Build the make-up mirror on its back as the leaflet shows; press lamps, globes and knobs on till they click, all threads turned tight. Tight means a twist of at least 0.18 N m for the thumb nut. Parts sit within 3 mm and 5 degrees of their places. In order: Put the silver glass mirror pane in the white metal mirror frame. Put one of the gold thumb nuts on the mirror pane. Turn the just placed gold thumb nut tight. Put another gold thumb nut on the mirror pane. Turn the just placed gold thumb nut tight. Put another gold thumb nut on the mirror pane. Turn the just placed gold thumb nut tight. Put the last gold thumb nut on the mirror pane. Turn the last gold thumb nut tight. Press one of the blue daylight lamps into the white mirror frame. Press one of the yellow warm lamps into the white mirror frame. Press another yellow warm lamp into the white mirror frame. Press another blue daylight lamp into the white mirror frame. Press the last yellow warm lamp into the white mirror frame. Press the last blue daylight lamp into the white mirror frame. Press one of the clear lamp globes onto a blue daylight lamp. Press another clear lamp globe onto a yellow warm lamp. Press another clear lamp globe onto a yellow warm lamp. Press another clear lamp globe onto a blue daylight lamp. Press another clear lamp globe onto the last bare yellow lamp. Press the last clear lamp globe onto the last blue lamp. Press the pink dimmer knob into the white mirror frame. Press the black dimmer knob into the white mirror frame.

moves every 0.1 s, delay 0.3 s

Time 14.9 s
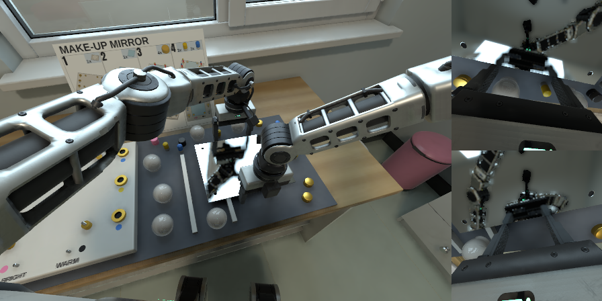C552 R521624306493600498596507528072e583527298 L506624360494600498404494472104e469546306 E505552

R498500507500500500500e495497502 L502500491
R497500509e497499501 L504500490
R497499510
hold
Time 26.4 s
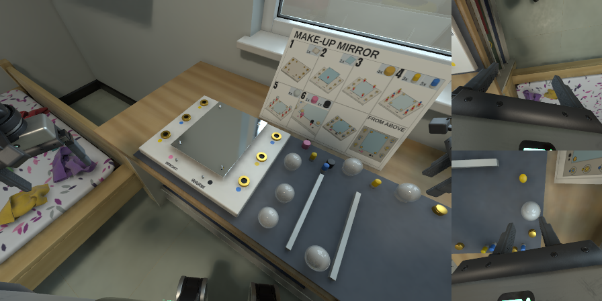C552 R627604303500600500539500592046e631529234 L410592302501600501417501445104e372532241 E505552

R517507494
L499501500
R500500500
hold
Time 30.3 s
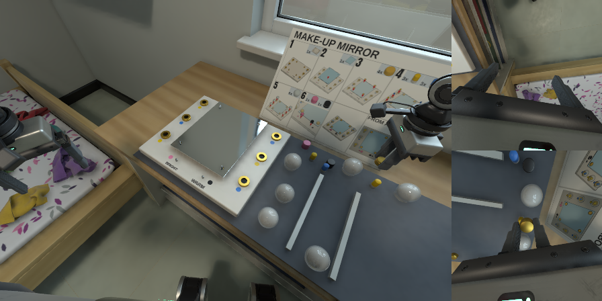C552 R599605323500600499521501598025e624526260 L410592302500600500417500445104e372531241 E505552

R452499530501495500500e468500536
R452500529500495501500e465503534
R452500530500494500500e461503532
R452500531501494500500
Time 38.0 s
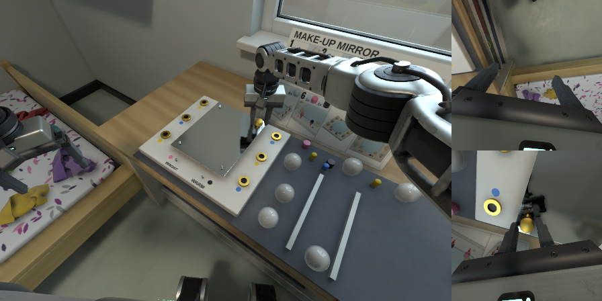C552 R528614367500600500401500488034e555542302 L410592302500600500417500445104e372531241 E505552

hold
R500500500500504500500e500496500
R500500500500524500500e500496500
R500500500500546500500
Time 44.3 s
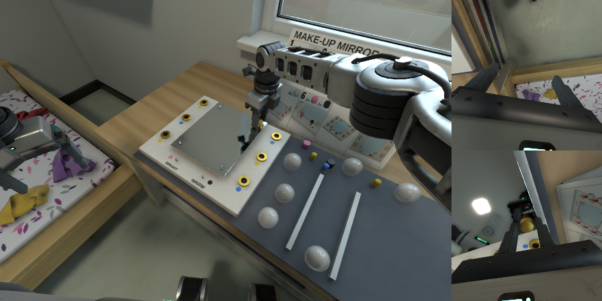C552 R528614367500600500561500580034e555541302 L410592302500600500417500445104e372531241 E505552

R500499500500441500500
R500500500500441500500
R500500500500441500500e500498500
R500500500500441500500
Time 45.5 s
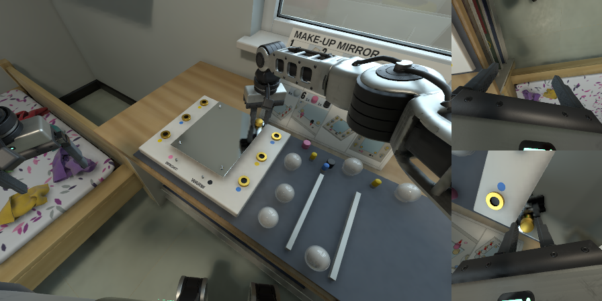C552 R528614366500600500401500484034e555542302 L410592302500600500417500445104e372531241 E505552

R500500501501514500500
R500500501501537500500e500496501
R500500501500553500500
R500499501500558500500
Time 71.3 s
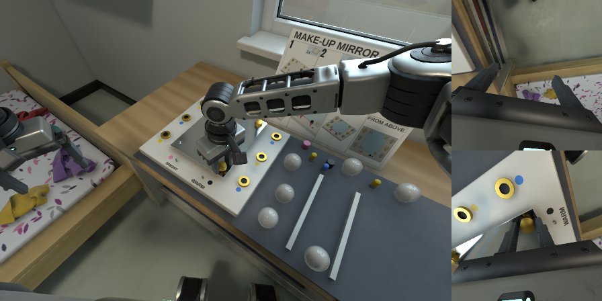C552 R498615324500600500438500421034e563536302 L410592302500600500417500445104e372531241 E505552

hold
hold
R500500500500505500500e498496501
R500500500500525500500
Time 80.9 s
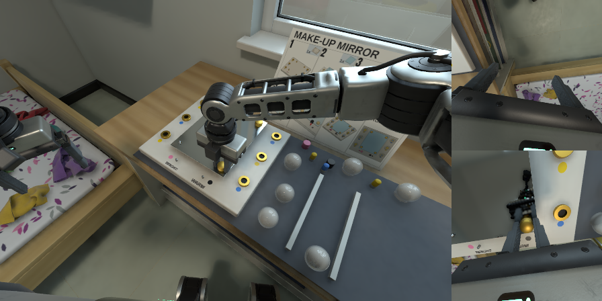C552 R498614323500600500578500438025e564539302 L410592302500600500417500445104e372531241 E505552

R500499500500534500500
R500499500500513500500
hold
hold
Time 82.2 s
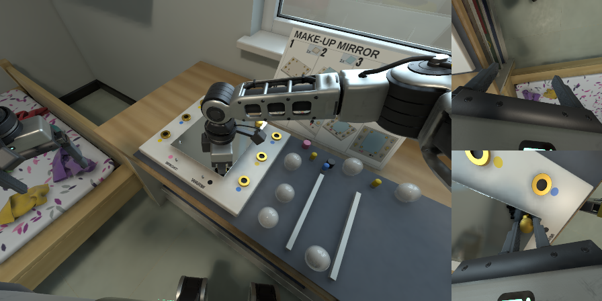C552 R498614323500600500504500400025e564540302 L410592302500600500417500445104e372531241 E505552

R500501500500487500500
R500500500500465500500
R500500500500450500500e498495501
R500500500500445500500
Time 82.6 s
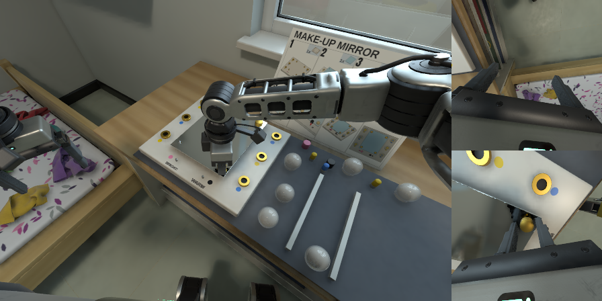C552 R498614324500600500506500400034e564540302 L410592302500600500417500445104e372531241 E505552

R500500500500444500500
R500501499500444500500
R500500500500444500500e498495501
R500500500500444500500
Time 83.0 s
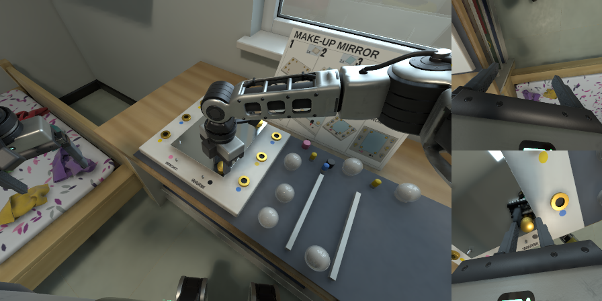C552 R498614324500600500578500437034e564539302 L410592302500600500417500445104e372531241 E505552

R500500500500444500500
R500500500500445500500
R500500500500445500500e500498500
R500500500500444500500
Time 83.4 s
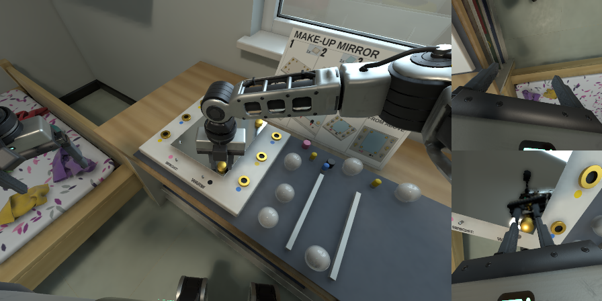C552 R498614324500600500600500505034e564537302 L410592302500600500417500445104e372531241 E505552

R500500500500444500500e497496501
R500500500500444500500
R500500500501444500500
R500500500501444500500
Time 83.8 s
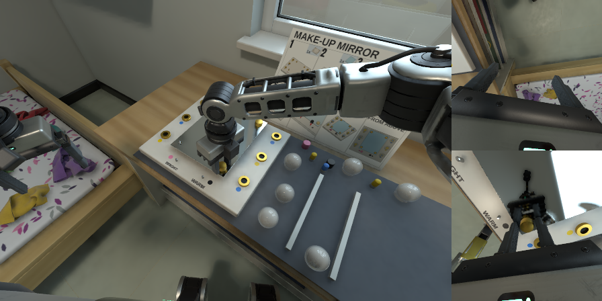C552 R498614324500600500564500577034e564537302 L410592302500600500417500445104e372531241 E505552

R500500500500444500500e500498500
R500500500500445499500
R500500500500445500500
R500500500500444500500e498497501
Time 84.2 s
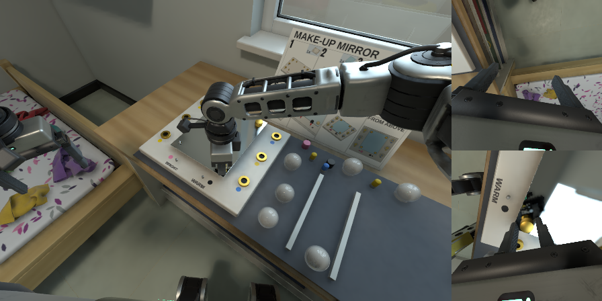C552 R498614324500600500486500599034e563537302 L410592302500600500417500445104e372531241 E505552

R500500500500444500500
R500499500500444500500
R500500500500444500500e499497500
R501500500500444500500
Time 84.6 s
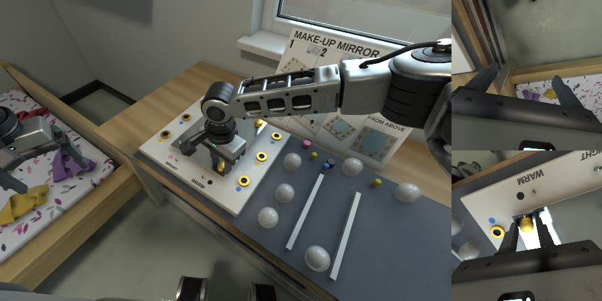C552 R498614324500600500412500548034e563535303 L410591302500600500417500445104e372531241 E505552

R500500500500457500500
R500500500500479500500
R500500500500494500466
hold
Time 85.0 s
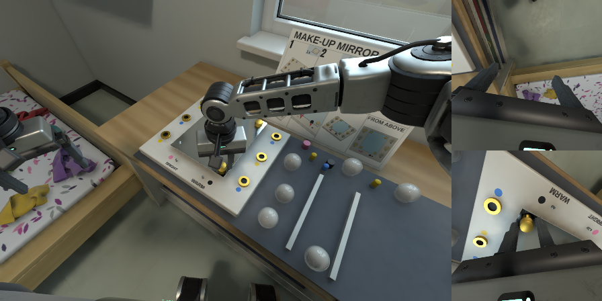C552 R498614323500600500403500474034e563535302 L410592302500600500417500445104e372531241 E505552

R500500500
hold
R500500500500514500500
R500500500500537500500
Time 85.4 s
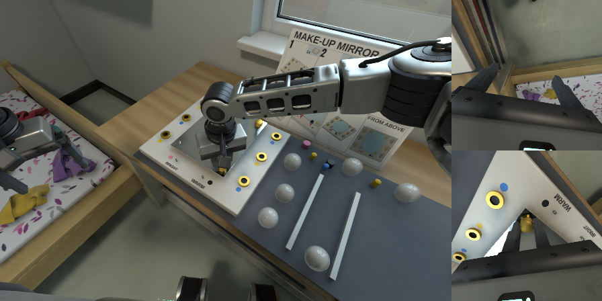C552 R498614324500600500405500469025e563535302 L410592302500600500417500445104e372531241 E505552

R500500500500554500500e500500500
R500500500500559500500
R500500500500560500500
R500500500500560500500e501499500
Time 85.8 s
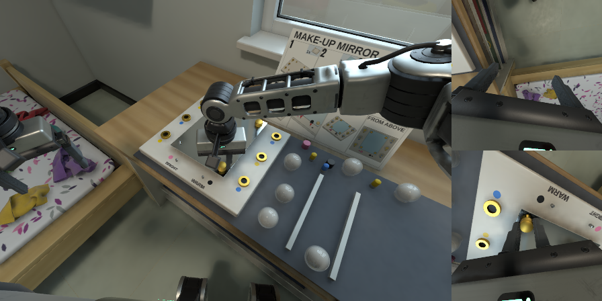C552 R498614323500600500401500515025e563536302 L410592302500600500417500445104e372531241 E505552

R500500500500560500500
R500500500500560500500
R500500500500560500500e500500500
R500500500500560500500
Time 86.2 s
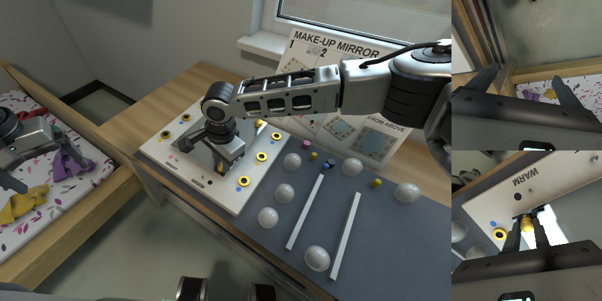C552 R498614324500600500440500580025e563536302 L410592302500600500417500445104e372531241 E505552

R500500500500560500500
R500500500500560500500
R500500500500560500500e500499500
R500500500500560500500
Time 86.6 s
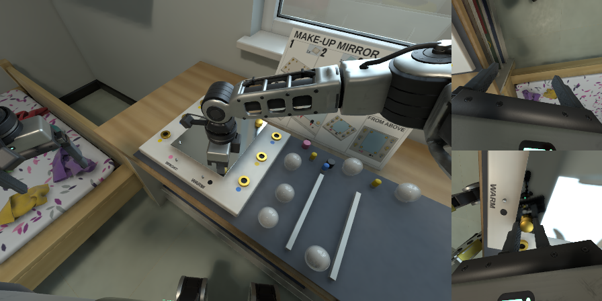C552 R498614323500600500535500594025e564537302 L410592302500600500417500445104e372531241 E505552

R500500500500560500500
R500500500500560500500
R500500500500554500500e500500500
R500500500500545500500
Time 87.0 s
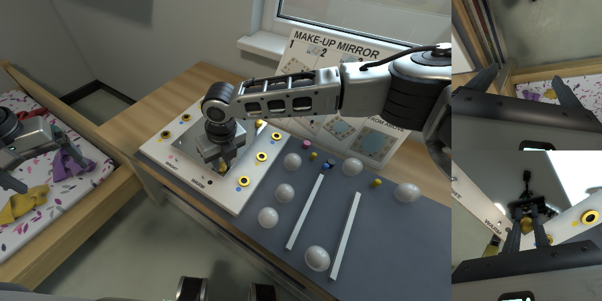C552 R498614324500600500591500542025e564537302 L410592302500600500417500445104e372531241 E505552

R500500501500534500500
R500500500500524500500
R500500500500515500500
hold
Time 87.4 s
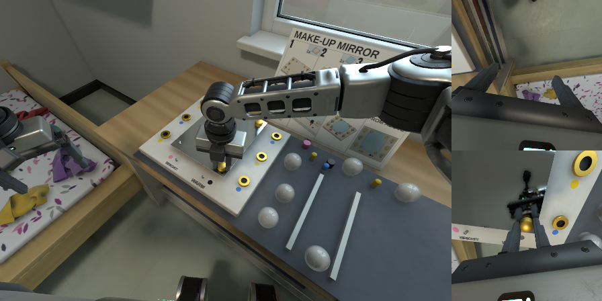C552 R498614324500600500594500467025e564538302 L410592302500600500417500445104e372531241 E505552

hold
hold
hold
hold
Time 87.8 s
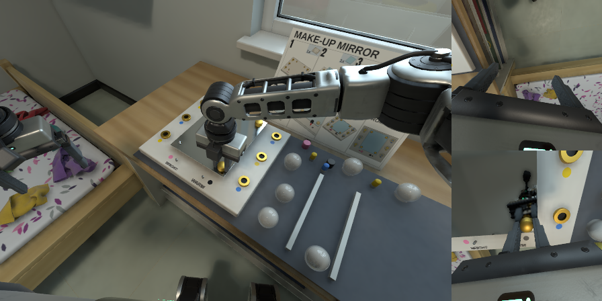C552 R498614324500600500590500456024e564538302 L410592302500600500417500445104e372531241 E505552

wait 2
R500501500500501500512 L514500503
R500498500 L529500507500500500460
R502487500 L539500509500500500460
R506475498 L543501510500499500460
R521472493e525480498 L547501510500499500475e515481549
R536475488e538478494 L550501511
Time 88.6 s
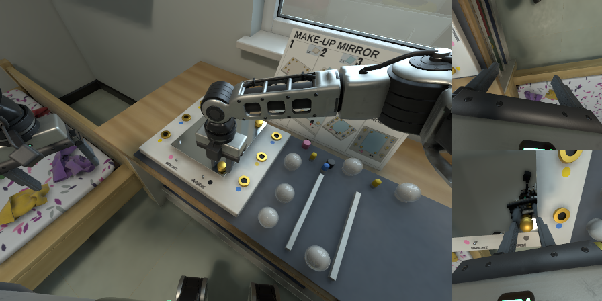C552 R499613323500600500589500455036e564538302 L418592304500600500417500445086e372529247 E505552

R545480484 L552500511
R548484483 L552502511
R550487483 L552502511500499499500
R551490482 L552502512e539492544
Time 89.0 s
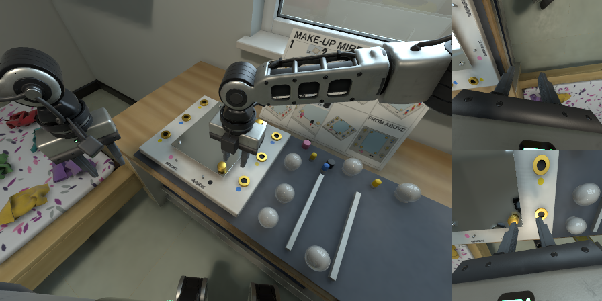C552 R512601319500600501589500455036e579529300 L441592309499600500417499444046e381520274 E505552

R551492482 L552503511e542492540
R550493483 L552503511
R551494482 L551504511500499500500
R551494482 L551504512
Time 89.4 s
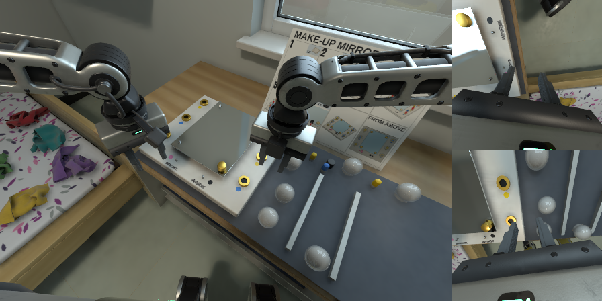C552 R533596312500600501589500455036e600526289 L464593314500600500418500443046e399517293 E505552

R551495482e537496454 L551505512
R551496482 L552505511
R550496483 L551506511501499499500
R550497483 L551507511
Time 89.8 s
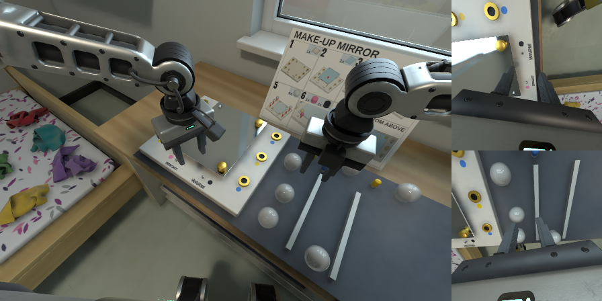C552 R555594304500600501589500455036e618525271 L486595320499600499418499442046e419518306 E505552

R550498482 L551508512
R551498482 L551510512
R550498483 L549512511500499500500
R547499485 L546514511
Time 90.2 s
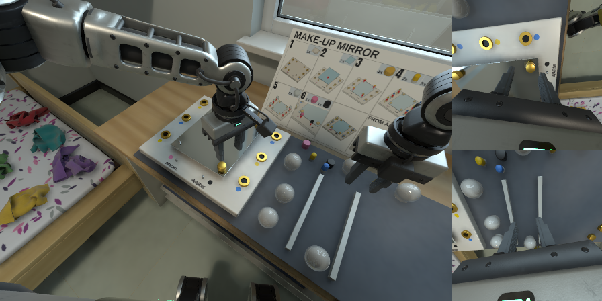C552 R577592296500600500589500455036e629527247 L508598324500600500419500441046e441523311 E505552

R541499486 L538517509
R533500488 L527518507501500499500
R519500493 L513512505
L503505503
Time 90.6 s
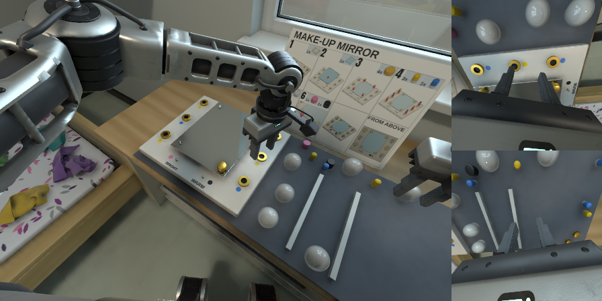C552 R595592290500600500589500455036e631529230 L526603328499600499420499441046e458528310 E505552

L499501501
hold
hold
hold
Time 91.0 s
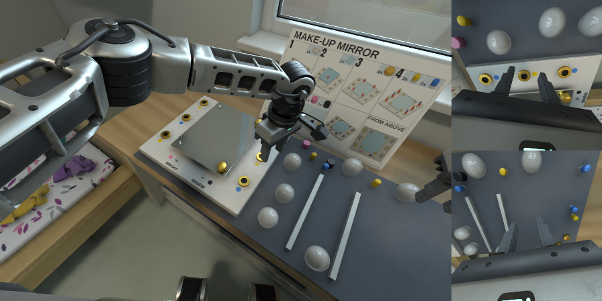C552 R602592288500600500589500455036e631530222 L532608329500600500420500441046e466532309 E505552

B500500498
B500500492
B500500483
B500500474
L501500500 B500500466
R501500499 B500500458
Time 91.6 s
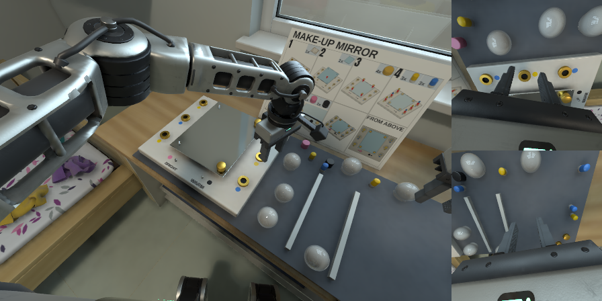C552 R602592288500600500589500455036e631530222 L532607330500600500420500441046e466532309 E505552

L501500499 B500500450
B500500443
R500500500500501500500 B500500437
B500500432
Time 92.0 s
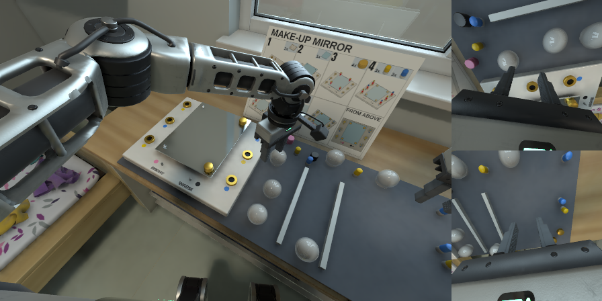C552 R602592288500600500589500455036e631530222 L532607330500600500420500441046e466532308 E505552

B500500428
B500500424
R500500499 L501500500 B500500420
B500500418
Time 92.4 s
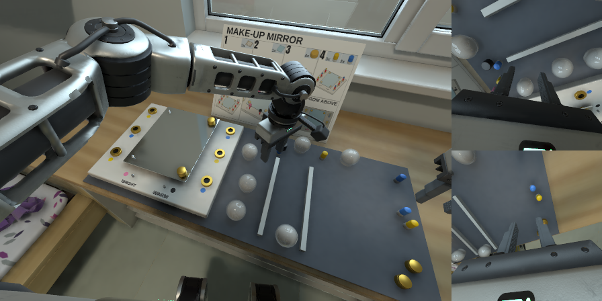C552 R602592287500600500589500454036e631530222 L532607329500600500420500441046e466532308 E505552

B500500417
B500500417
B500500418
B500500421
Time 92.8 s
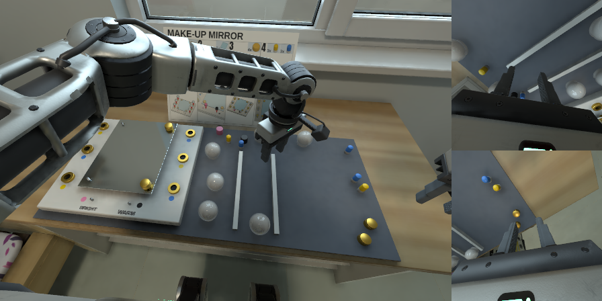C552 R602592287500600500589500454036e631530217 L532607329500600500420500441046e469532309 E505552

B500500424
B500500427
B500500431
B500500437
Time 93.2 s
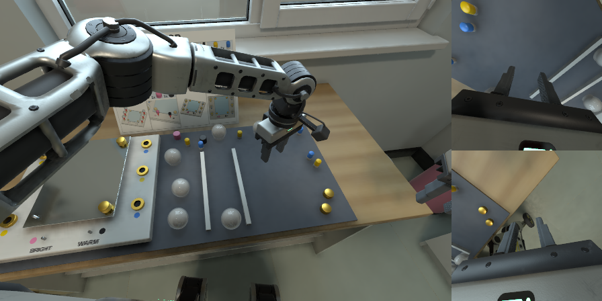C552 R602592287500600500589500454036e631530222 L532607329500600500420500441046e466532308 E505552

L499500500 B500500444
R500500501 B500500451
B500500458
B500500465
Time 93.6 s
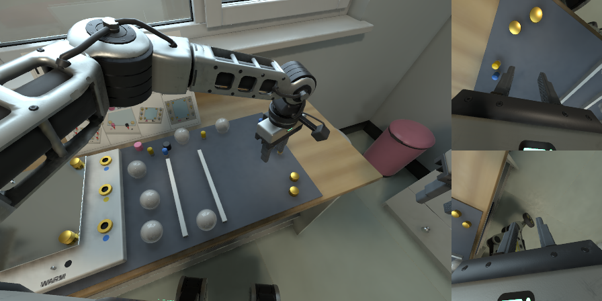C552 R602592287500600500589500454036e631530222 L532607329500600500420500441046e466532308 E505552

B500500474
L499500500 B500500483
R499500501500499500500 L499500501 B500500492
L499500501
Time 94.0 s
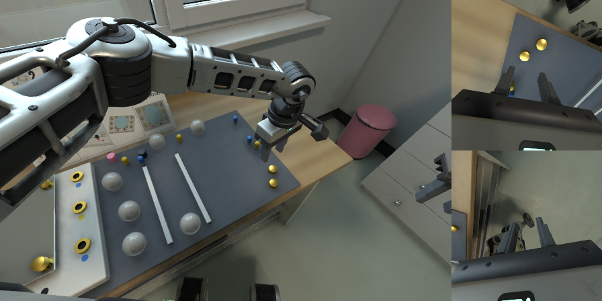C552 R602592288500600500589500454036e631530222 L532607330500600500420500441046e466532309 E505552

hold
hold
hold
L499512499
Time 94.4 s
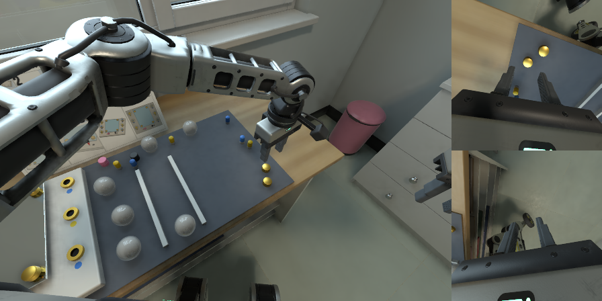C552 R602592288500600500589500455036e631530222 L532607330500600500420500441046e466532309 E505552

L499525498
L499531498
L500529499
L500522500
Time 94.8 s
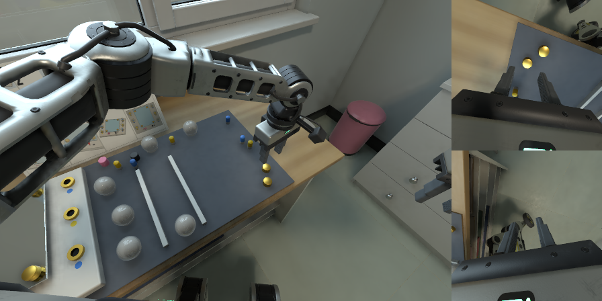C552 R602592288500600500589500455036e631530222 L531613329500600500420500441046e466535308 E505552

L500514500
L500510500
L500508500
L500505500
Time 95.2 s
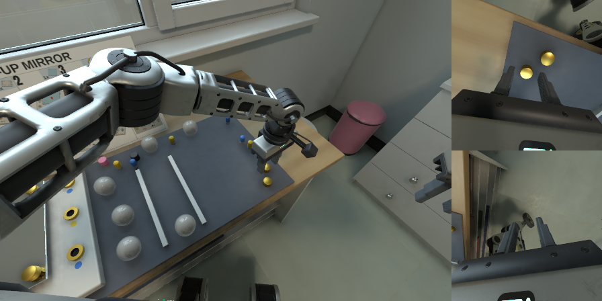C552 R602592288500600500589500455036e631530222 L531622329500600500420500441046e468540307 E505552

hold
hold
hold
L500500500500500500460
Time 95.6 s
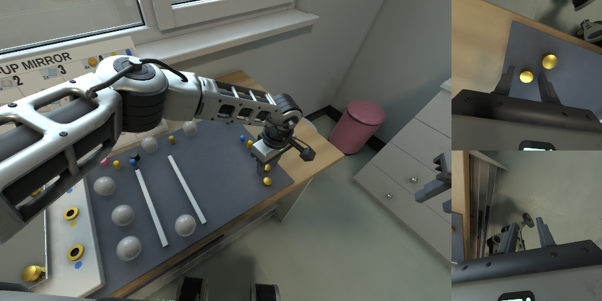C552 R602592288500600500589500455036e631530222 L531625329500600500420500441046e468543307 E505552

L500500500500500500460
L500500500500500500469
hold
hold
hold
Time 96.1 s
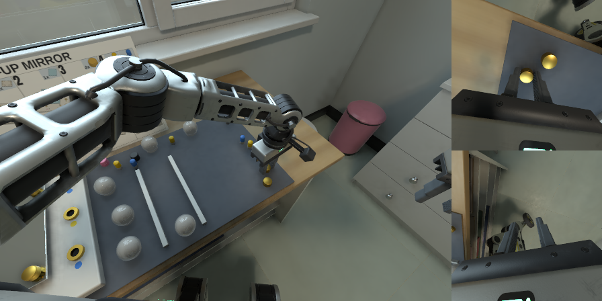C552 R602592288500600500589500455036e631530222 L531625329500600500420500441025e468543307 E505552

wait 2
L499485500500499500500
L496470500500497500500
L483462497500494500500
L469464493500492500500
L457471490500490500500
L451480488499489501500
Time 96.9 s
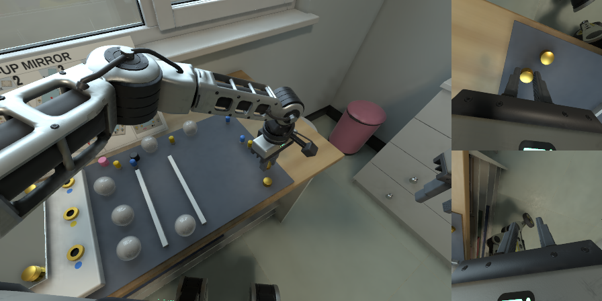C552 R602592288500600500589500455036e631530222 L530618329500600500421500439025e466538308 E505552

L448489488499490501500
L447495488499490500500
L446499487499489500500
L445500487499489501500
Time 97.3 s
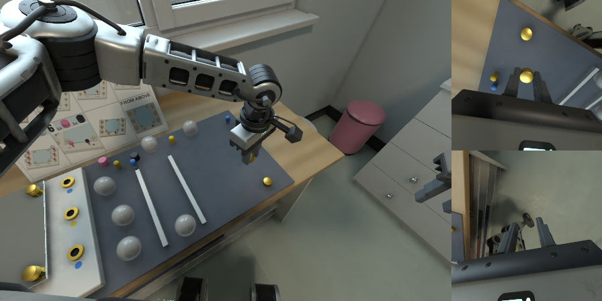C552 R602592288500600500589500455036e631530222 L511605324500600501431501427025e441526311 E505552

L445501487500490501500e450491484
L446501487500490501500e453492481
L446500487499490500500e453496476
L446500488499490500500
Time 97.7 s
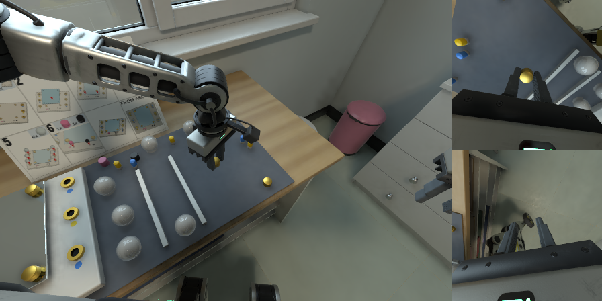C552 R602592288500600500589500455036e631530222 L491604320500600500442500418025e425524308 E505552

L446501487500490501500
L446500488500489501500
L447500488499489500500
L447500488499490500500
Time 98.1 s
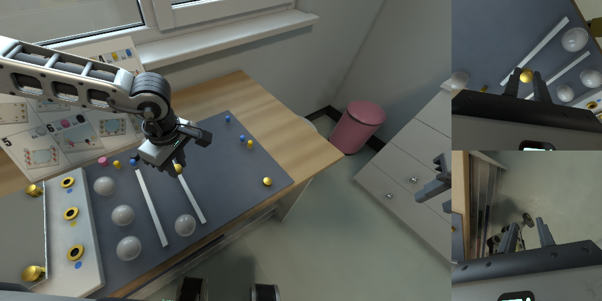C552 R602592288500600500589500455036e631530222 L468604314501600500455500411025e403522297 E505552

L447501487500490501500
L447500487500490501500
L446500487500490501500
L446500488500490500500
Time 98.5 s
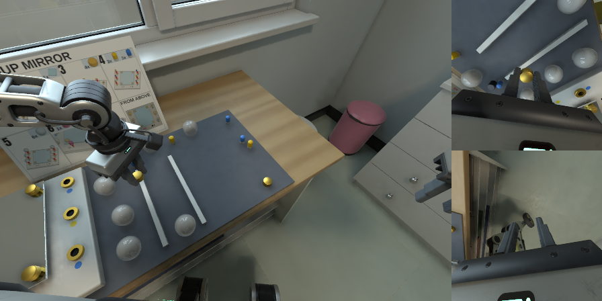C552 R602592288500600500589500455036e631530222 L445604309501600500470500405025e384524278 E505552

L446500488500489500500
L446500488500489501500
L447500488500490501500
L447500488500490501500
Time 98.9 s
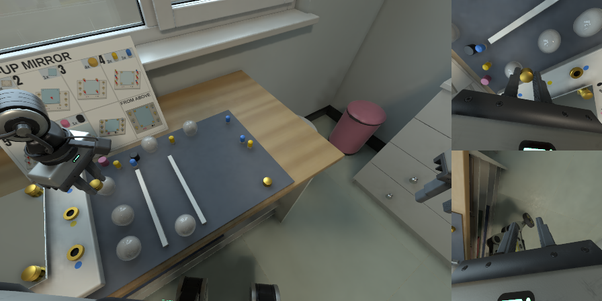C552 R602592288500600500589500455036e631530222 L419605302501600500486500401025e372530247 E505552

L447500487499490500500
L446500487499490500500e504509469
L446500488500489501500
L447500488500489501500
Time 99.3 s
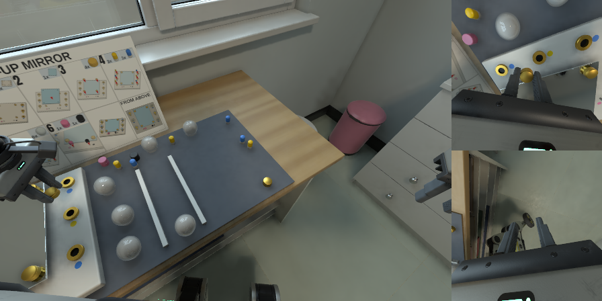C552 R602592288500600500589500455036e631530222 L399604298500600501500501400025e372533232 E505552

L447500488500490501500
L447501488500490500500e503505490
L447503488500490501500
L449505489500490501500
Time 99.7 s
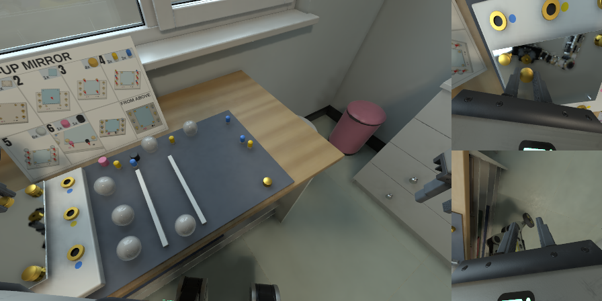C552 R602592288500600500589500455036e631530222 L375605292501600500516500401025e373536221 E505552

L456508490500491501500
L466509493500493501500
L482507496500496501500e499502504
hold
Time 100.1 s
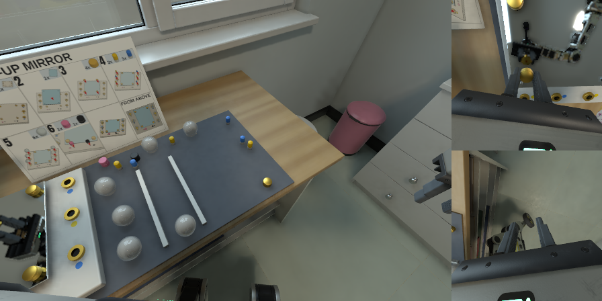C552 R602592288500600500589500455036e631530222 L350607286501600500532500405025e374537220 E505552

L500500500
L500499500
L500501500
L501507500
